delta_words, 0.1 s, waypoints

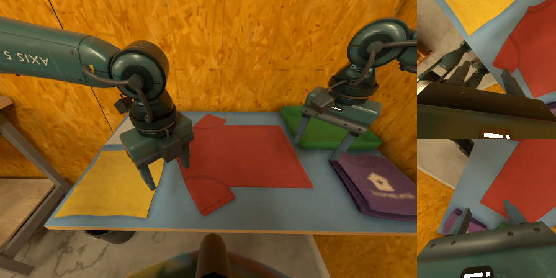R 251 257 278, 0 100 0, -71 0 70, 72. L -85 278 217, 0 100 0, 75 0 66, 72. Base. Camera 1247, 0 65 76, 100 0 0

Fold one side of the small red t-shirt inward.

R right 11 down 29 away 6 cw 10 close 7 L right 15 down 24 away 3 ccw 10 close 7 B500500500
